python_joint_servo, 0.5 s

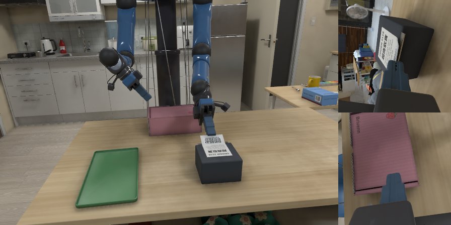R joints -1 31 76 40 -107 -83, 596 -72 962, -7 62 -78, 99 11 0, 0. L joints -7 38 39 -37 -18 -49, 823 164 895, 88 8 -46, -46 -4 -89, 0. Torso joints 706. Base. Camera 1548 49 1247, -94 -3 -35, -2 100 -4
right.servo_j([-0.013, 0.540, 1.330, 0.700, -1.863, -1.453])
right.gripper.move(0.000)
left.servo_j([-0.125, 0.658, 0.681, -0.637, -0.318, -0.857])
left.gripper.move(0.000)
torso.move(0.706)
base.move(0.000, 0.000, 0.000)

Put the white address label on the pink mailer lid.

right.servo_j([-0.013, 0.538, 1.336, 0.701, -1.865, -1.450])
left.servo_j([-0.130, 0.547, 0.977, -0.413, -0.489, -1.094])
base.move(0.000, 0.000, -0.001)
